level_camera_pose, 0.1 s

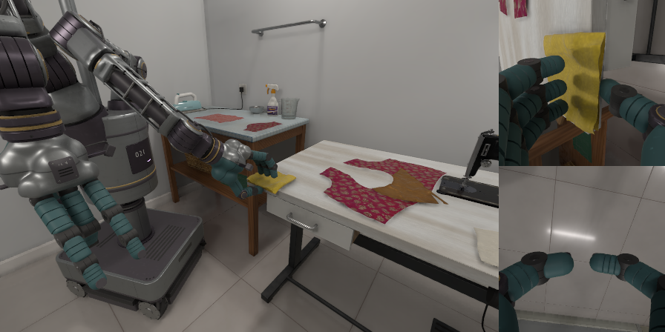R -377 332 381, 0 100 -1, 85 0 -52, 20, tips 0 -26 208, 37 164 206, 0 23 211, -37 164 206. L 40 391 770, 65 63 42, -44 76 -47, 45, tips 0 38 232, 37 -36 234, 0 -35 234, -37 -34 234. Camera 514, -1 39 92, 100 2 0
R406583345500600499585500448020t500500500i500500500m500500500r500500500 L510598443565563542456576453045t500500500i500500500m500500500r500500500

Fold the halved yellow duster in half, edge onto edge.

R406583345500600499585500448021i500501500 L510597442565563542456577453036t500496500i500506500m500505500r500505500
